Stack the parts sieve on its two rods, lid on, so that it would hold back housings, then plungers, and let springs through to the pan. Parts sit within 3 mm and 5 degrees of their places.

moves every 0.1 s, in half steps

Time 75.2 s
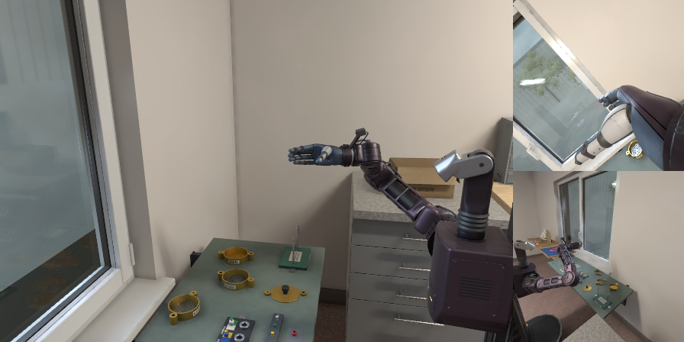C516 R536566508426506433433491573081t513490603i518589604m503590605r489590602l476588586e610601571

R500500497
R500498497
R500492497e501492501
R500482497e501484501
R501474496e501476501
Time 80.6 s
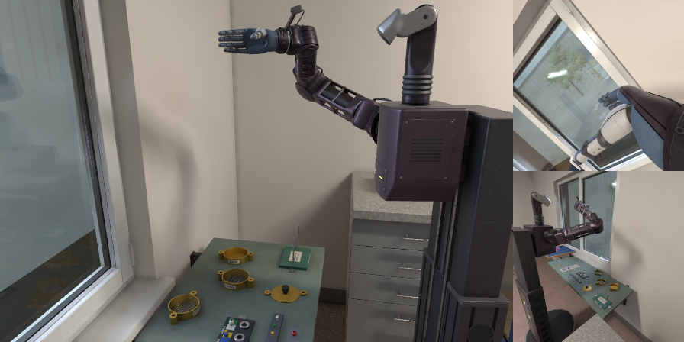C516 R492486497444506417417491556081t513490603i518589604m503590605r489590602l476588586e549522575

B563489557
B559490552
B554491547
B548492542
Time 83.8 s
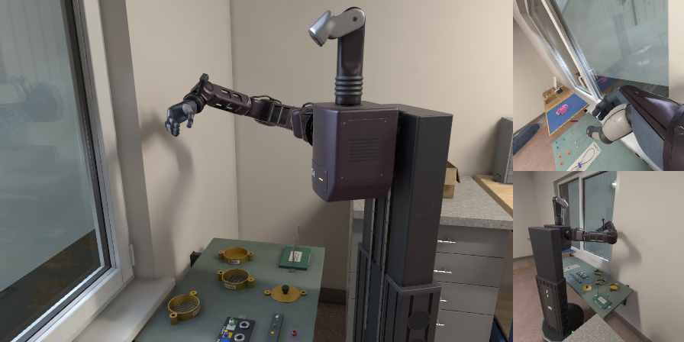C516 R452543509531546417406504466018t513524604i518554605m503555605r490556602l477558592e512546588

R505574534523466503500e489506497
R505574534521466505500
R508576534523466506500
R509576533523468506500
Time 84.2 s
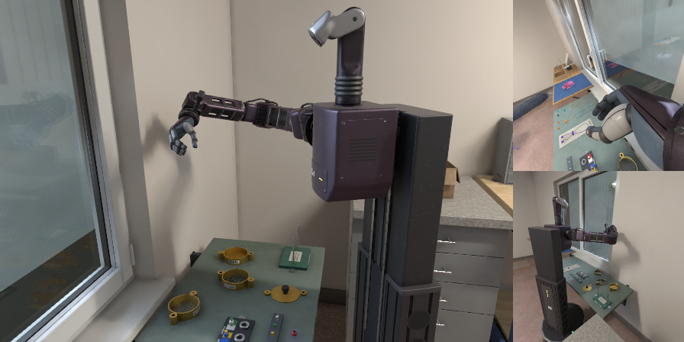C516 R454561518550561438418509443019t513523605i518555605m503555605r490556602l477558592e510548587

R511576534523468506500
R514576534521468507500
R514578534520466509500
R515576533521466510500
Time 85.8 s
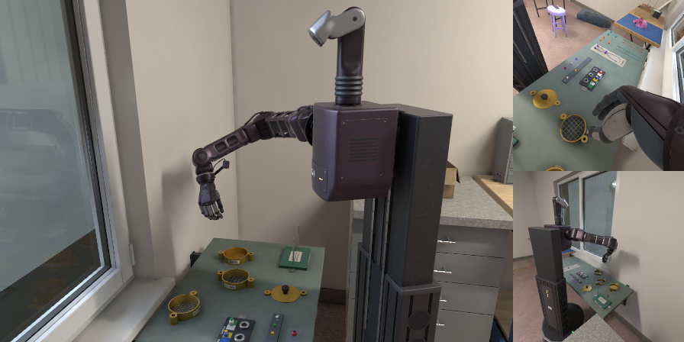C516 R470629556534591523489528405019t513523605i518555605m503555605r490556602l477558592e512557587

R530578549508468520500
R530578549508468520500
R532582550507466521500
R532582553504468521500
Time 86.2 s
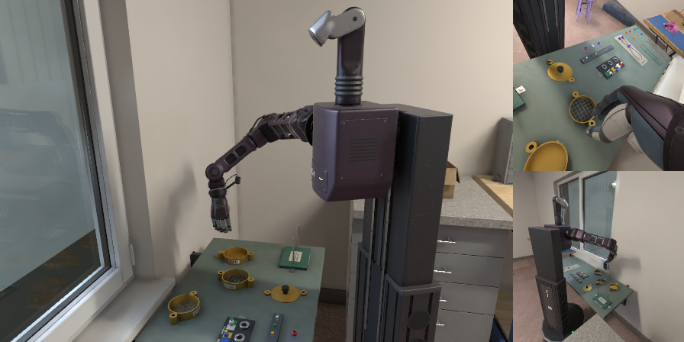C516 R475645566516593532505532405019t513523605i518555605m503555605r490556602l477558592e516559589

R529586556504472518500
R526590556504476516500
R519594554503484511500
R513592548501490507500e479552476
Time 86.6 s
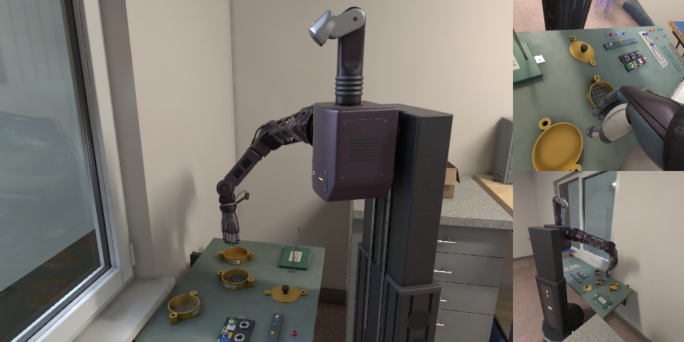C516 R480666579499594535517535408019t513523605i518555605m503555605r490556602l477558592e517566587

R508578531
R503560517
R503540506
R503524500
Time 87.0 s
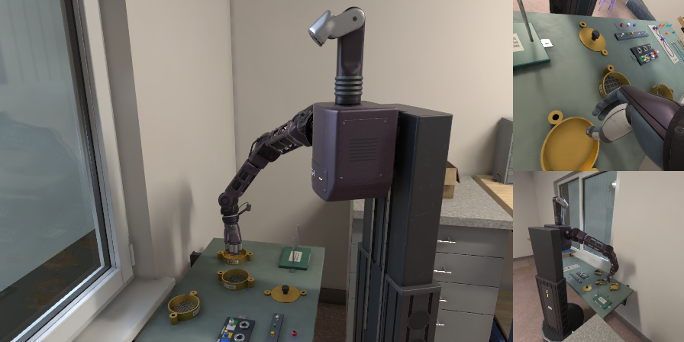C516 R480678583498594535518535408019t513523605i518555605m503555605r490556602l477558592e513576582

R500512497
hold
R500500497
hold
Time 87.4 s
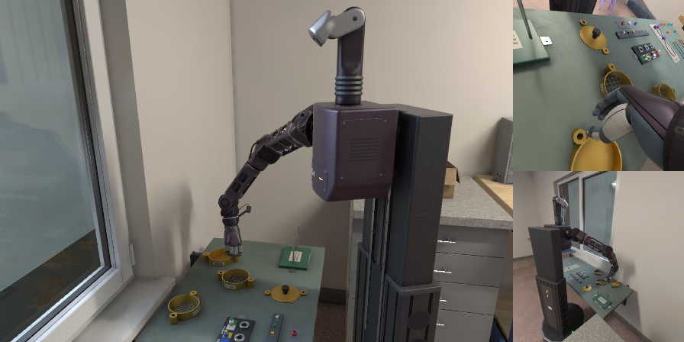C516 R480680583498593536518535408019t513523605i518555605m503555605r490556602l477558592e513578581

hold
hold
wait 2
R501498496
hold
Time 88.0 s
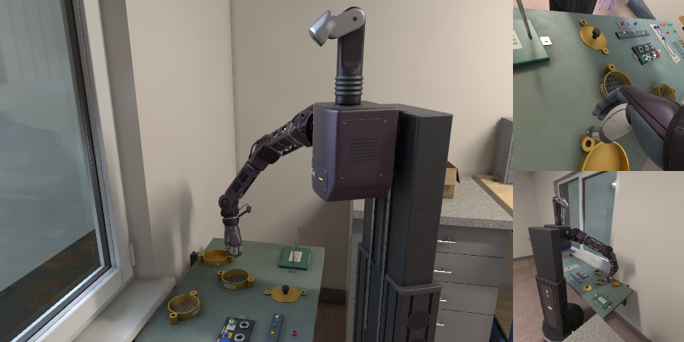C516 R480679583498593536518535408019t513523605i518555605m503555605r490556602l477558592e513577581

hold
hold
R501488499
R501478499
R501462499
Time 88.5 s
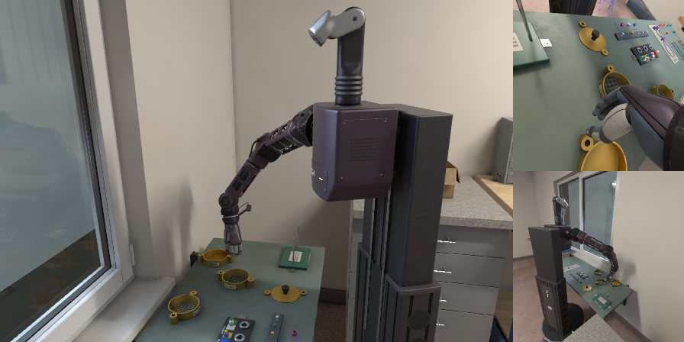C516 R480677583498593536518535408019t513523605i518555605m503555605r490556602l477558592e514575582

R501446499
R499422499
R500406497
R501400499
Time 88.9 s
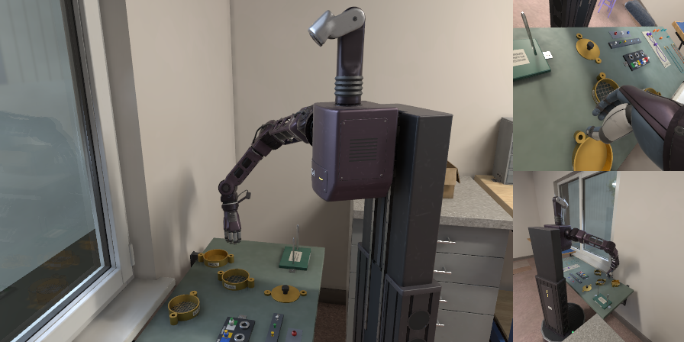C516 R480662583498593536518536408019t513523605i518555605m503555605r490556602l477558592e518564589

R501406499
R500430497
R500458497
R500480497
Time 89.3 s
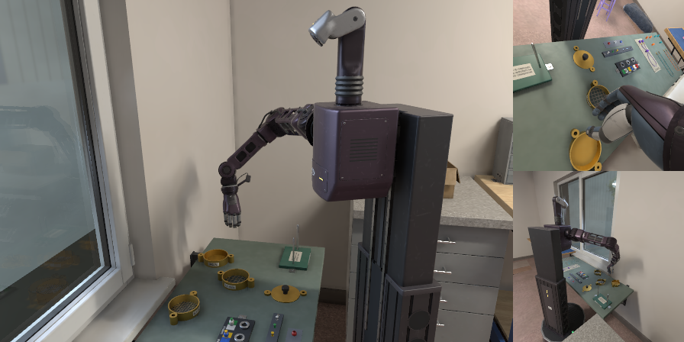C516 R481648583498593536518536408019t513523605i518555605m503555605r490556602l477558592e524555592

hold
hold
hold
hold
B500499500
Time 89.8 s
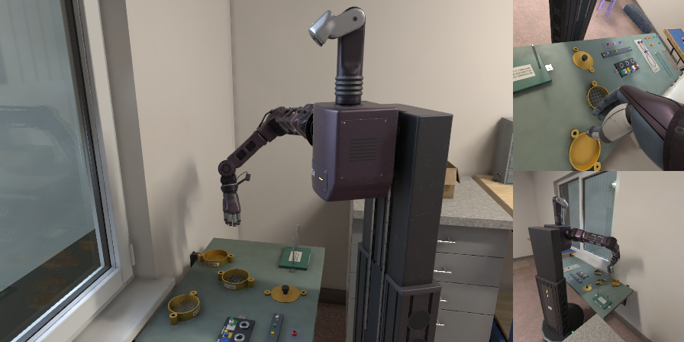C516 R481646583498593536518535408019t513523605i518555605m503555605r490556602l477558592e524554592

B497492500
B492481500
R501500504 B488471500
B488470500
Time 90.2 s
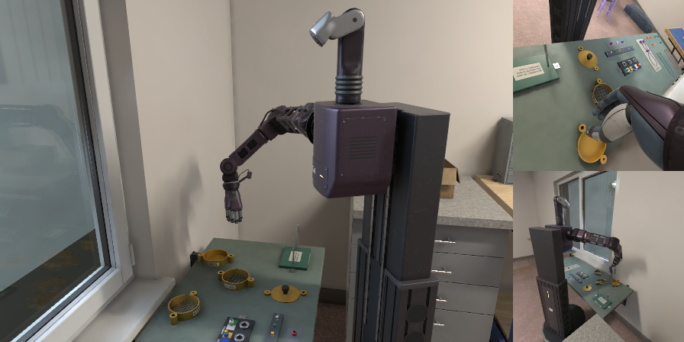C516 R482646589498593536518536408019t513523605i518555605m503555605r490556602l477558592e526555599

B491478500
hold
hold
hold
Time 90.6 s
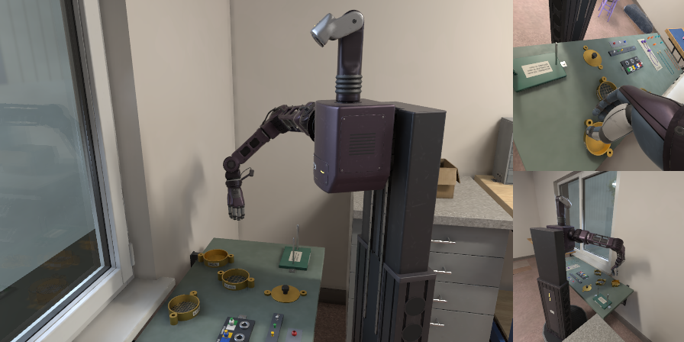C516 R484646595498593536518535408019t513523605i518555605m503555605r490556602l477558592e527554606

hold
hold
hold
hold
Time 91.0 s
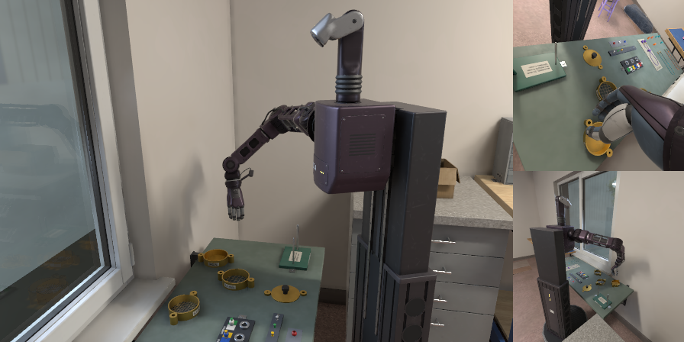C516 R483647596498594535518535408019t513523605i518555605m503555605r490556602l477558592e527554605

hold
hold
hold
R493510493500498500500
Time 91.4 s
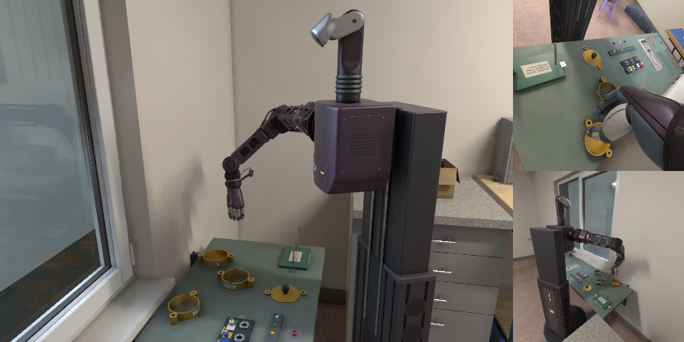C516 R483647596498593536518535408019t513523605i518555605m503555605r490556602l477558592e527554605

R485524484500492500500
R474542473500482503500
R465558464499472504500
R461570463499466504500
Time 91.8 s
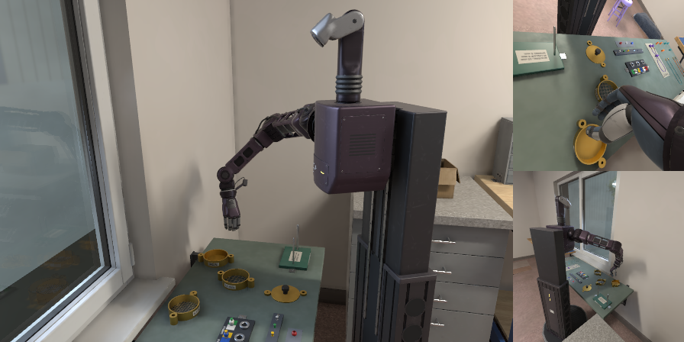C516 R478655591492594534529535411019t513523605i518555605m503555605r490556602l477558592e520562602

R458574463500462506500
R458574463498462507500
R461572466497466506500
R472564474499478504500
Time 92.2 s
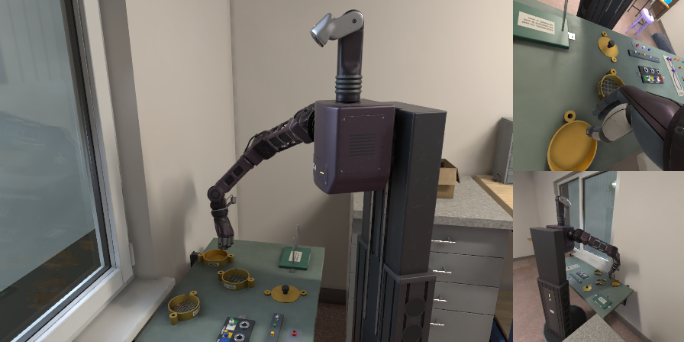C516 R469671584481594529550535421019t513523605i518555605m503555605r490556602l477558592e510576592

R482552481500488503500
R492534491
R497520497
R501510499
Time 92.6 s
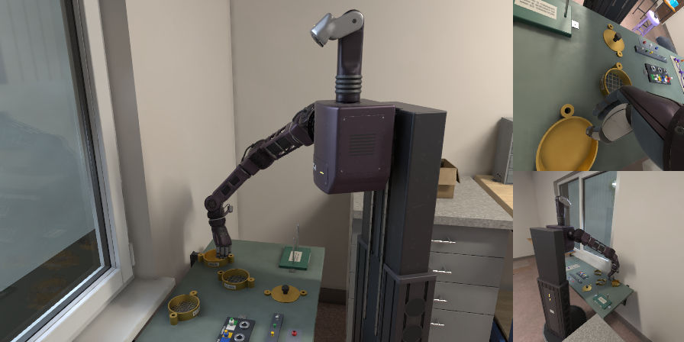C516 R466679581478594528554535423019t513523605i518555605m503555605r490556602l477558592e507583585

R501506499
hold
hold
hold
R499510499
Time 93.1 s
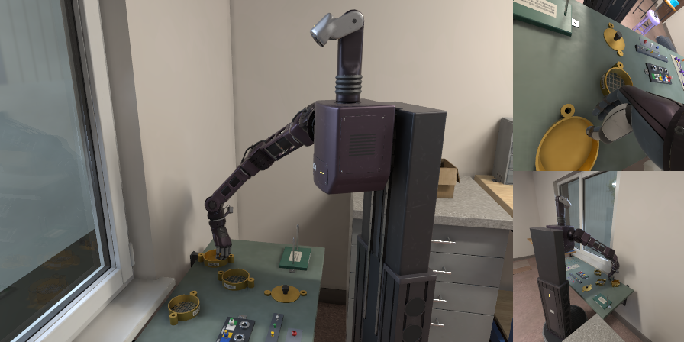C516 R466680581478594528554535423019t513523605i518555605m503555605r490556602l477558592e507584584

R496522501
R496532501
R497536500
R499528499
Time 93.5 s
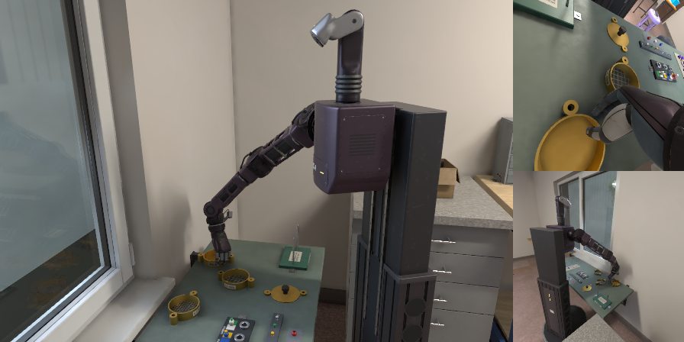C516 R465687582478594527554535423019t513523605i518555605m503555605r490556602l477558592e505590577

R501518499
hold
hold
hold
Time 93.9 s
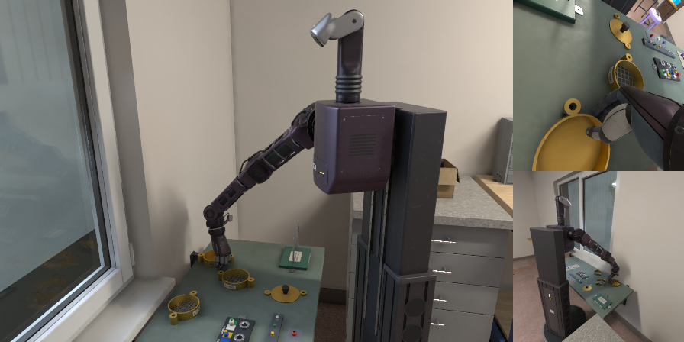C516 R465689582478594528554535423019t513523605i518555605m503555605r490556602l477558592e504593573

Rt500506500i500496501m500496501r500494500l500495500
R501498499
Rt500506500i500495500m500495500r500494500l500495500
Rt500506500i500493500m500494500r500494500l500494500
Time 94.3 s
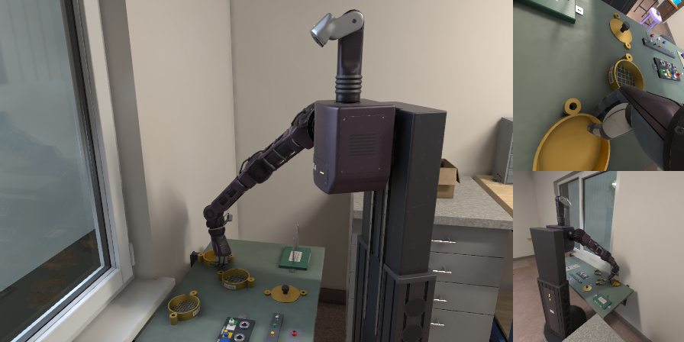C516 R465689582478594528554535423008t513529605i518550606m503551606r490549603l477552592e504593573

Rt500505500i500493500m500494500r500494500l500494500
Rt500505500i500498500m500494500r500494500l500494500
Rt500504500i500499499r500495499l500494500
Rt500505498i500494498m500499499r500495499l500494500
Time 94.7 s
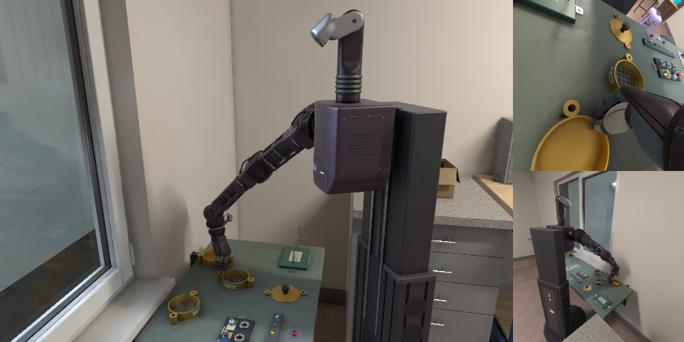C516 R465689582478594528554535423001t513533605i518547606m503545606r489543602l477545592e504593573

Rt501510496i499491497m500499498
Rm500498498r500498500
Rt501511496i499492498m500497499r500498500l500498499
R501496499
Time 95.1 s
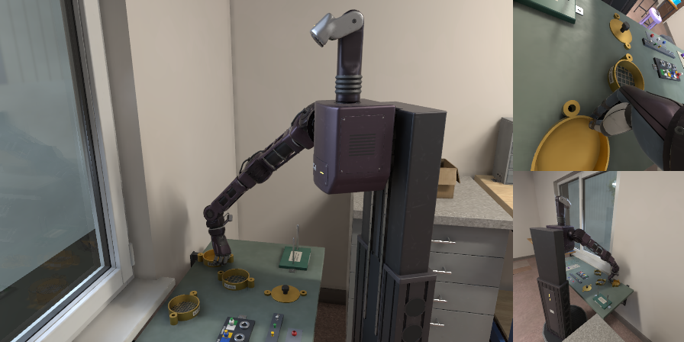C516 R465689582478594528554535423000t513534605i517545606m503545605r489540602l477540592e504593573

R501488499i500492497
R501476499t501512496r501498499
R504458499e508456548
R514444500501496499500
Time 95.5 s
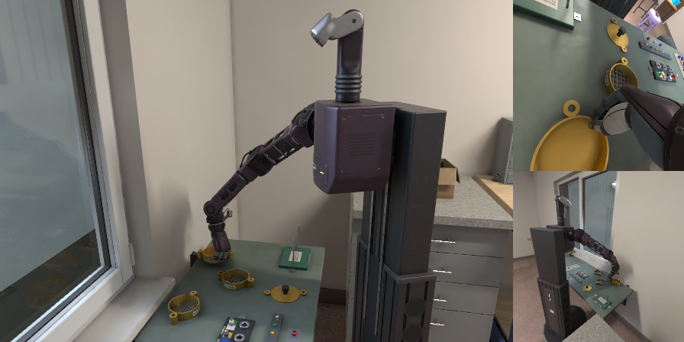C516 R465683582478593528554535424000t513534605i518545606m503545605r490539602l476540591e505588579

R535438502501486499500
R555442505500474500500
R571450509499468501500
R576458510500464500500
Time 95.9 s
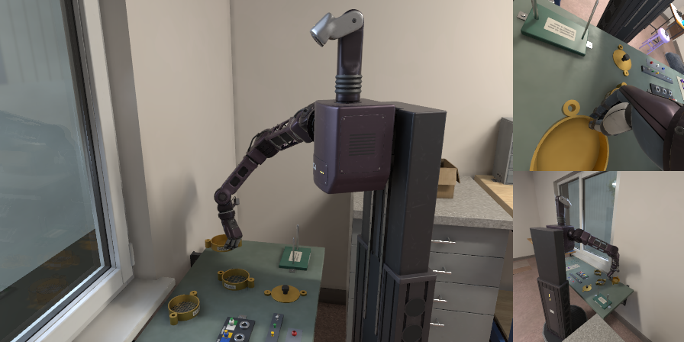C516 R475673584474593524565536433000t513534605i518545606m503545605r490539602l476540591e513575593

R576464510500462500500
R575466511499462499500
R575468511499464499500
R575470514500464500500
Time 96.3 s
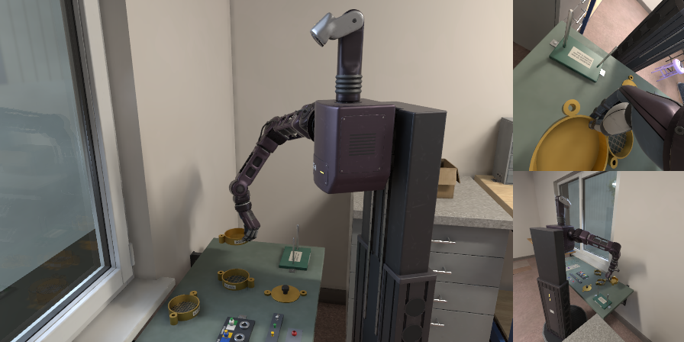C516 R493665586468594515582535456000t513534605i518545606m503545605r490539602l476540591e522565602

R575472514500464500500
R573474515501462499500
R572474514501462499500
R571474515500462500500
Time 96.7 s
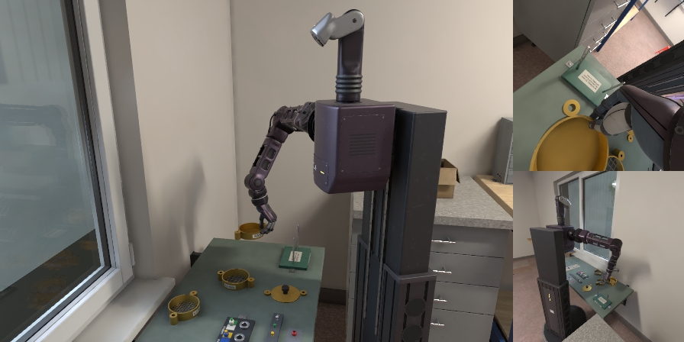C516 R508660590465594506592535481000t513534605i518545606m503545605r490539602l476540591e530556606

R571474515500464500500
R568472515500464500500
R568472515500464500500
R566474516500464500500
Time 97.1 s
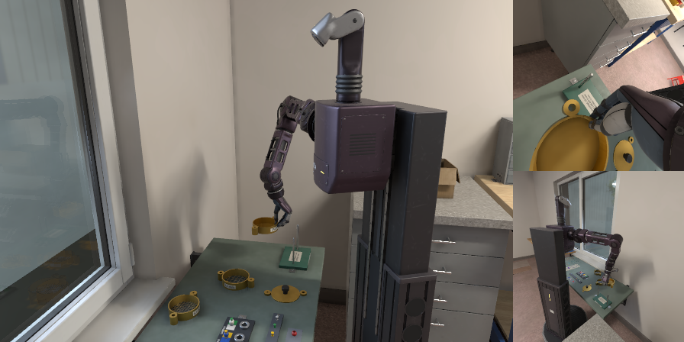C516 R523654594465593496593536506000t513534605i518545606m503545605r490539602l476540591e537546608

R565476515501464499500e531466503
R563476514501462499500e530464502
R562476515500462500500
R565478515500464500500
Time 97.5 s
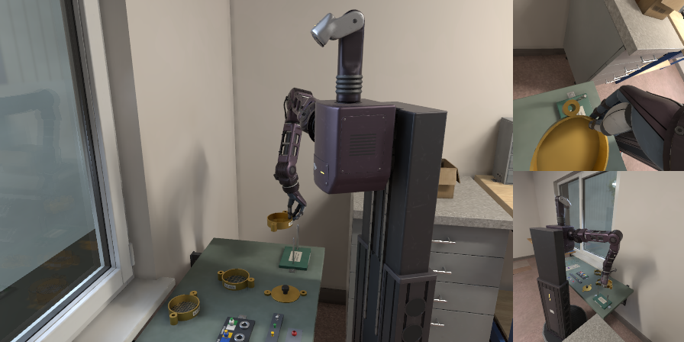C516 R536649597467594487588535531000t513534605i518545606m503545605r490539602l476540591e543538609

R568484512500470500500
R568492509500476500500
R555506502500486500500
R535518499500494500500
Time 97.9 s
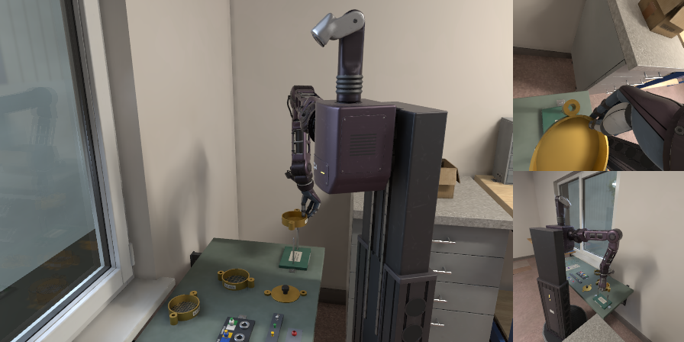C516 R549649599469594482583535544000t513534605i518545606m503545605r490539602l476540591e545535608

R516522499
R504518499
R500512497
R500506497
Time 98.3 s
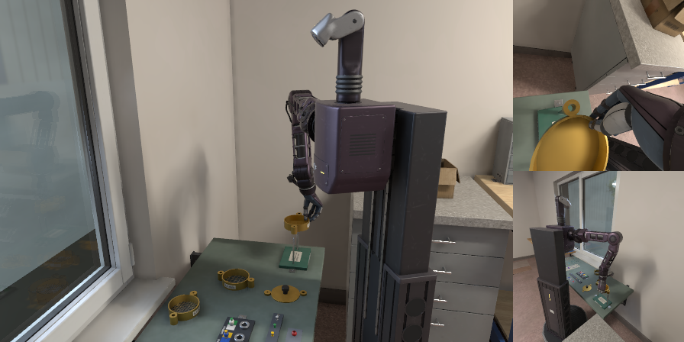C516 R551653599470594482583535544000t513534605i518545606m503545605r490539602l476540591e544539609

hold
hold
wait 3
R497498497
hold
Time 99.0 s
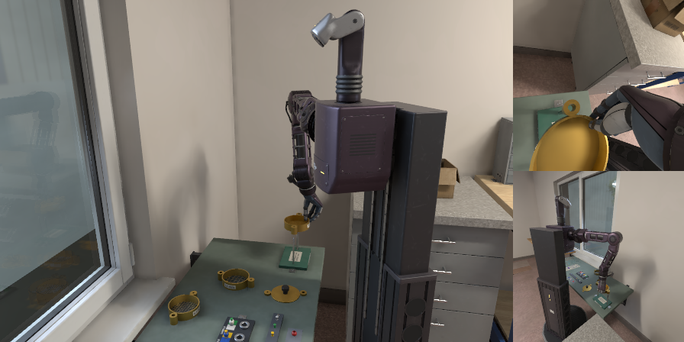C516 R551653599470594482583535544000t513534605i518545606m503545605r490539602l476540591e543540609

hold
hold
R497504497500498503500
R493510496500494503500
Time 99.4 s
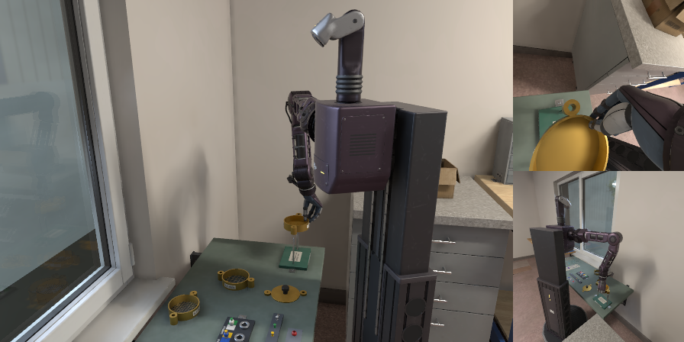C516 R550654599469593482582536545000t513534605i518545606m503545605r490539602l476540591e543540609

R494512497
R497510497499498501500t501512495m500499500r500498499
hold
hold
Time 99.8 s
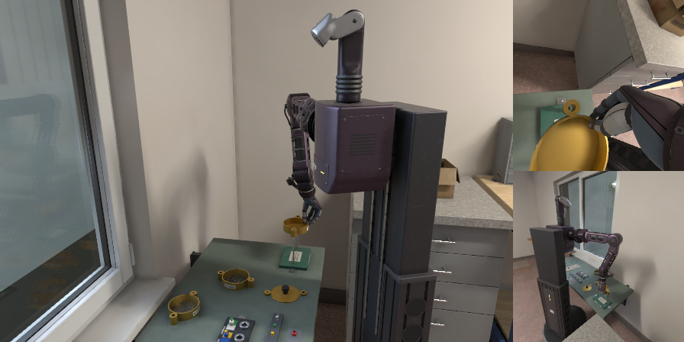C516 R550656599469593481581537546000t513534604i518545606m503545605r489539602l476540591e542542609

hold
R499506499501500501500
R499514499
R499516499
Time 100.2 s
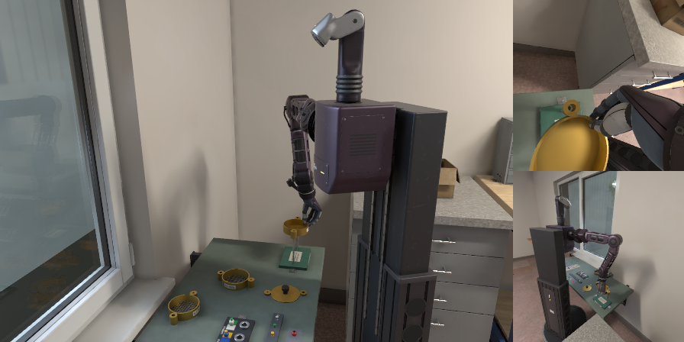C516 R549657599468593481581537546000t513534604i518545606m503545605r489538602l476540591e541544609

R500512497
R500508497
hold
hold
hold
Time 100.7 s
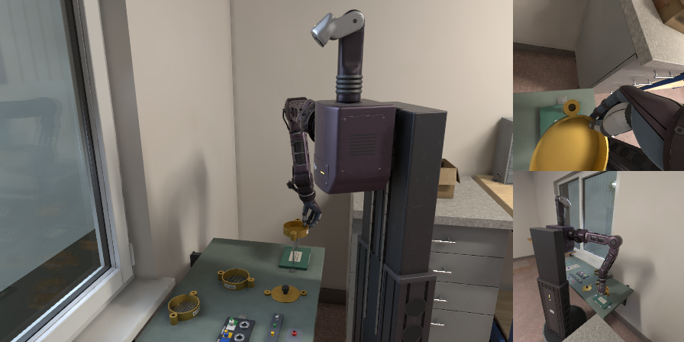C516 R549659599468593481581537546000t513534604i518545606m503545605r489538602l476540591e540546609

Rt501509497i499493498
Rt500507497i499494498m500500499
Rt500506498i499495498r500499500
Rt500505499r500501500
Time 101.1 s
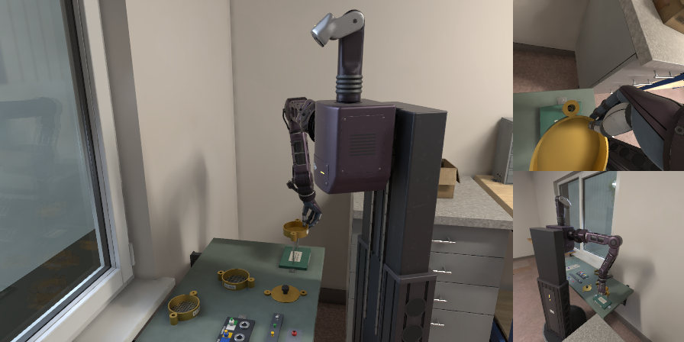C516 R549659599468593481581537546000t513533605i518545606m503545605r489538602l476540591e540546609

R500506497i499496499r500500501
R500514497t500505498i500497499
R499522499t500505498
R499526499t500504499
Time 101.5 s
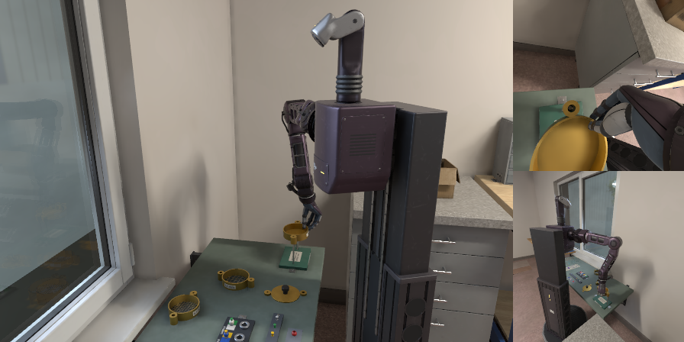C516 R550662599468593481581537546000t513532605i518545606m503545605r489539603l476540591e539549608

R500530497r500500499
R500530497
R499530499
R500530497
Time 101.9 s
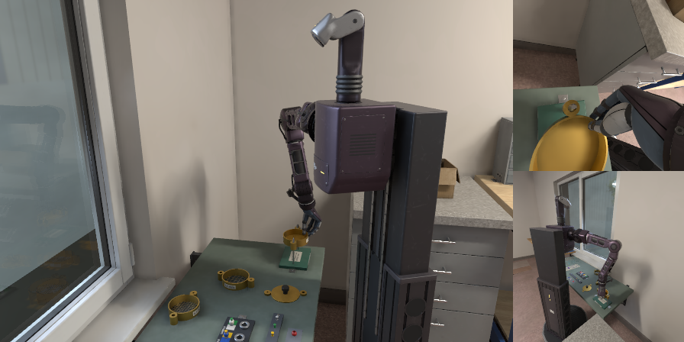C516 R549669599468593481581537546000t513532605i518545606m503545605r489539602l476540591e536556607

R500530497
R499530499
R499530499
R500530497
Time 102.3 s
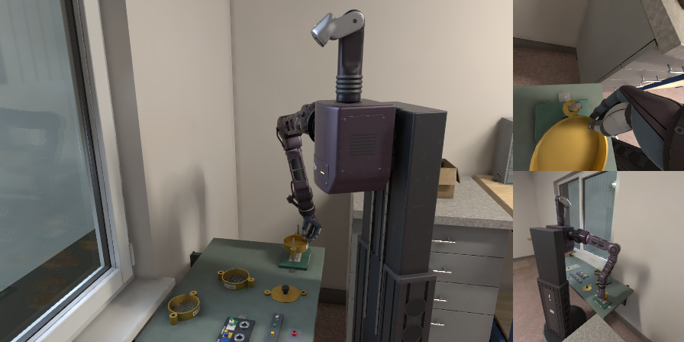C516 R549675599468593481581537546000t513532605i518545606m503545605r489539602l476540591e533562606

R500530497
R499530499
R499528499
R499526499
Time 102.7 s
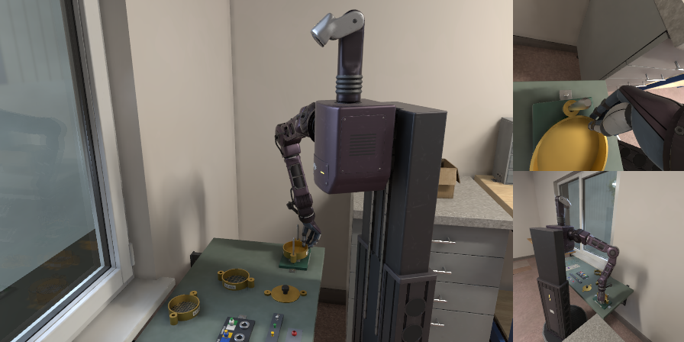C516 R549682599468593481581537546000t513532605i518545606m503545605r489539602l476540591e532569603

R499522499
R499514499
R500506497
hold
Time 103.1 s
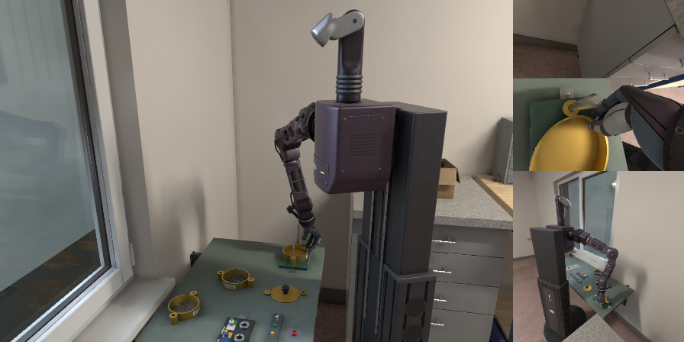C516 R549686599468593481581537546000t513532605i518545606m503545605r489539602l476540591e531572602

hold
Rt500502499i500498499
Rt500501500i500501500
Rt500498500i500502500m500502500r500502500l500502500
Rt500496500i500504500m500505500r500505500l499504500
Rt500491500i500510500m500509501r499515500l499511500
Rt500493500i500508500m500506501r500514501l500511501
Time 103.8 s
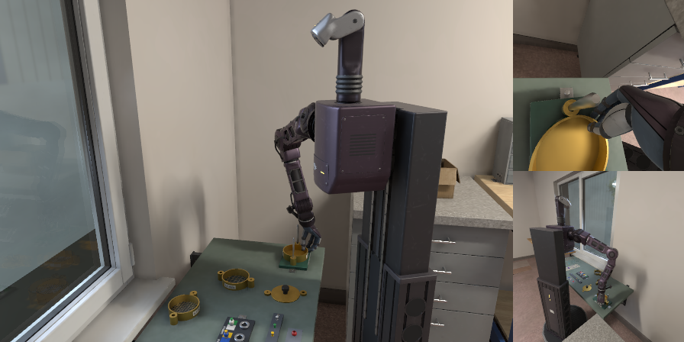C516 R549686599468593481581537546009t513528605i518550606m503550605r489545602l476544591e531573602

Rt500497499i499504499m500504500r500508500l501510500
Rm500501500r501503500l500506500
Rl501504500
hold
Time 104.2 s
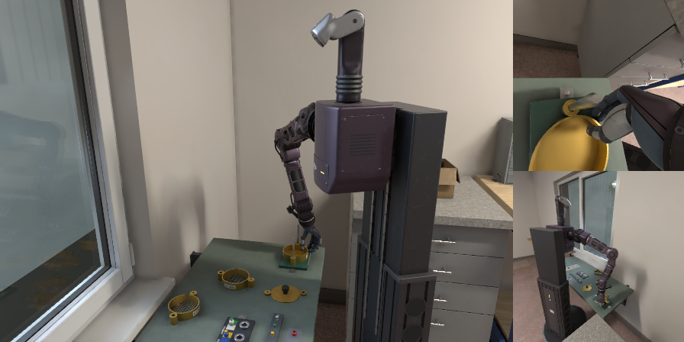C516 R549686599468593481581537546016t513525604i517554605m503553605r490554602l477555592e531573602

hold
hold
R499486499t500498500i500501500m500502500r500502500l500501500
R499466499
R499438499l500501500
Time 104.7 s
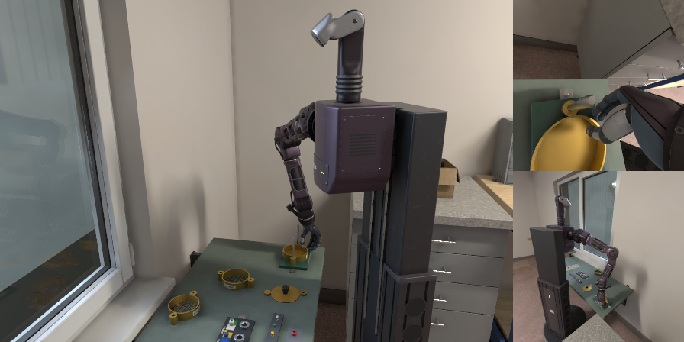C516 R549683599468593481581537546018t513524604i517554605m503555605r490555602l477557592e532569603

R500416497
R499400496500502500500
R494396491
R479400478499506499500
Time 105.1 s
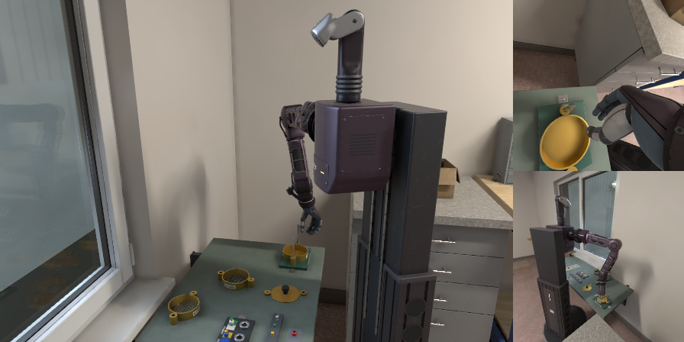C516 R549666598468593482581537546019t513523604i517555605m503555605r490556602l477557592e538550608

R462412464496510499500
R443438447494514497500
R429464433494516497500
R419486425494516497500
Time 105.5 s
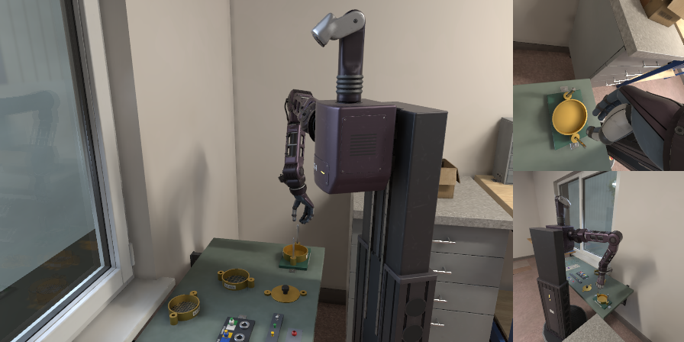C516 R541650590468593482585536538019t513523604i517555605m503555605r490556602l477557592e542540609

R418502424494516500500
R419514425494516500500
R420518427494518497500
R420520427494518497500
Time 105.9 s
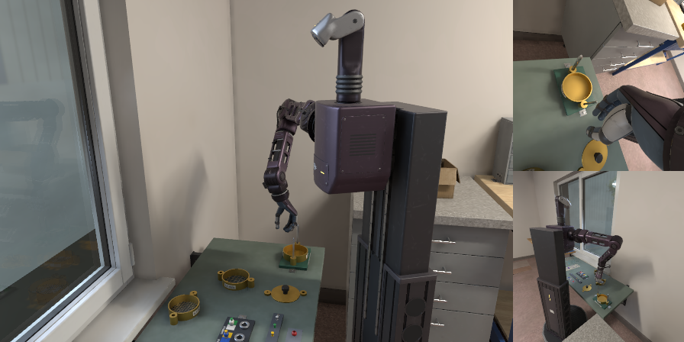C516 R524651574468593482589536526019t513523604i517555605m503555605r490556602l477557592e534551608

R420522427494516500500
R420522427494516500500
R422522428494516500500
R422522428494516500500e440550464
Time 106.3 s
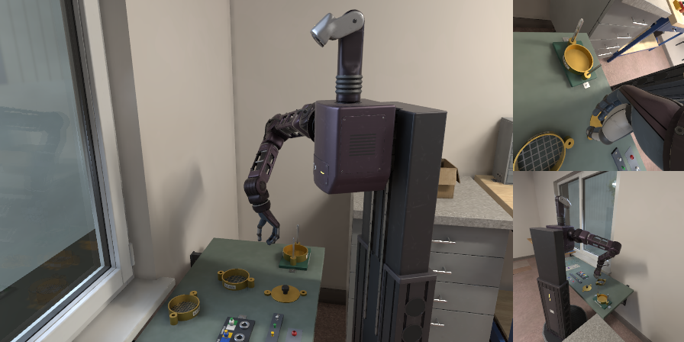C516 R505656557467593482593536512019t513523604i517555605m503555605r490556602l477557592e523564602

R422522428494516500500e438546460
R419522428494516500500
R422522428494516500500
R423520430493516501500
